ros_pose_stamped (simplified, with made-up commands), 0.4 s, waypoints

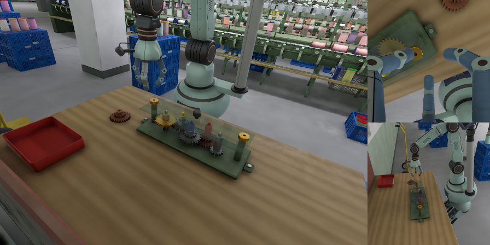R 347 0 169, 0 -1 -100, -87 -49 1, 50, tips 0 -33 147, 29 17 147, -29 17 147. Base. Camera 841 449 446, -72 -42 -55, -54 84 8
pose: {position: {x: 0.3467, y: 0.0001, z: 0.1690}, orientation: {x: 0.864, y: -0.503, z: 0.001, w: 0.006}}
gripper: {position: 0.0503}
thumb: {thumb_x: 0.0000, thumb_y: -0.0333, thumb_z: 0.1465}
index: {index_x: 0.0286, index_y: 0.0165, index_z: 0.1467}
middle: {middle_x: -0.0286, middle_y: 0.0167, middle_z: 0.1467}
base: {forward: 0.0000, left: 0.0000, turn_left: 0.000}

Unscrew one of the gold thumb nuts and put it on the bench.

pose: {position: {x: 0.3544, y: 0.0276, z: 0.1557}, orientation: {x: 0.807, y: -0.591, z: 0.000, w: 0.004}}
gripper: {position: 0.0509}
thumb: {thumb_x: 0.0000, thumb_y: -0.0335, thumb_z: 0.1465}
index: {index_x: 0.0285, index_y: 0.0168, index_z: 0.1467}
middle: {middle_x: -0.0286, middle_y: 0.0171, middle_z: 0.1467}
base: {forward: -0.0001, left: 0.0000, turn_left: 0.000}
